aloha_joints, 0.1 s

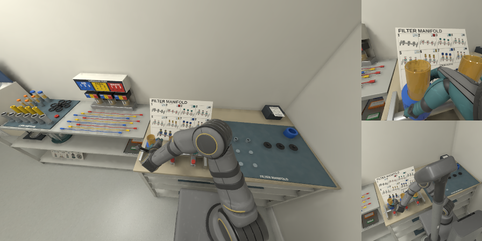R joints -27 40 39 117 68 -59 13, 391 378 927, 37 59 -72, 84 -54 0, 67, tips 13 -1 105, 19 78 106, 4 79 106. Torso joints 578. Base. Camera 18 168 1550, 68 8 -73, 11 -99 0
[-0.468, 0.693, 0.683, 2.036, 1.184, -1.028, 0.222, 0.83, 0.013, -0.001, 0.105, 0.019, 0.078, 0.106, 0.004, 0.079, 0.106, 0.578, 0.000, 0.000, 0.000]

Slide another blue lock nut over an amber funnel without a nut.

[-0.461, 0.688, 0.684, 2.040, 1.184, -1.016, 0.220, 0.85, 0.013, -0.002, 0.105, 0.019, 0.079, 0.106, 0.004, 0.080, 0.106, 0.577, 0.000, 0.000, 0.000]
